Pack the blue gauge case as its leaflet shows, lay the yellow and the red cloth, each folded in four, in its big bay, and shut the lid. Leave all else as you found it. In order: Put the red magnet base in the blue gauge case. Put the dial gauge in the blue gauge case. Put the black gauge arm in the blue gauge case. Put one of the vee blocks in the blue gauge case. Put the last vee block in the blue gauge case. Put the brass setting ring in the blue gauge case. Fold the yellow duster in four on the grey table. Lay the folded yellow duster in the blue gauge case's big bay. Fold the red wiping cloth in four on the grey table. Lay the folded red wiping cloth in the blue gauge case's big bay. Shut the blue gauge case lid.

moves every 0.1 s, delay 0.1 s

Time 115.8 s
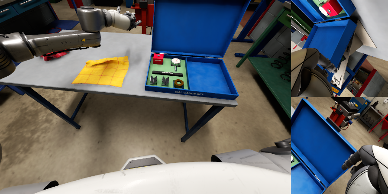C554 R608512351500600500486500599074t509490633i517612634m506547580r489543572e646508262 L473554428514501599406470514073t509510633i516388634m507453580r489456571e390542312 E492554

L408488518469455461500e490485491
L418496504471459462500e491489492
L430504492472462464500e493490494
L443507483472465467500
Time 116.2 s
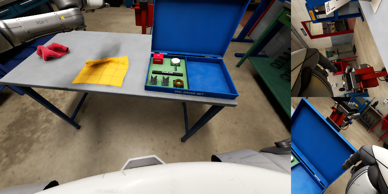C554 R608512352500600500486500599074t509490633i517612634m506547580r489543572e645507262 L432551436468552579414519453073t509510633i516388634m507453580r489456571e384535308 E492554

L457509476474470470500
L468507472476474473500
L477506470478477477500
L484505471480481480500
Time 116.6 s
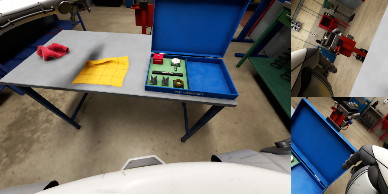C554 R608512352500600500486500599074t509490633i517612634m506547580r489543572e645508262 L412557426475589537456524413073t509510633i516388634m507453580r489456571e380530304 E492554

L489505474482484483500
L492505477485487487500
L494505482488491491500
L496503487492494494500
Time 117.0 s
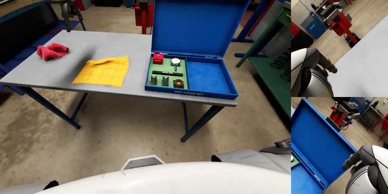C554 R608512352500600500486500599074t509490633i517612634m506547580r489543572e645507262 L408560414494599508483507402073t509510633i516388634m507453580r489456571e378528302 E492554

L498501493495497496500
hold
L499499498
hold
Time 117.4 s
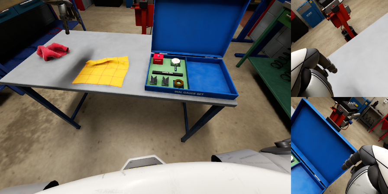C554 R608512352500600500486500599074t509490633i517612634m506547580r489543572e645507262 L408561410500600500489500401073t509510633i516388634m507453580r489456571e378528302 E492554

hold
hold
hold
R498500499500500501500
R495501499500501504500
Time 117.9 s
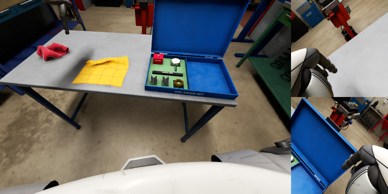C554 R608512352500600500486500599074t509490633i517612634m506547580r489543572e645507262 L407561410500600500489500401073t509510633i516388634m507453580r489456571e378527302 E492554

R492502500500502507500
R488503501500503511500
R484504501499504515500
R480504502499504518500
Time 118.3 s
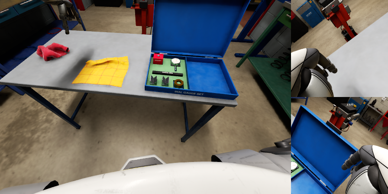C554 R603514353487599500489499599074t509490633i517612634m506547580r489543572e646510263 L407561410500600500489500401073t509510633i516388634m507453580r489456571e378527302 E492554

R477503503498505522500
R473502502496506526500
R470501502494506530500e506521509
R467498502491507533500e506524512
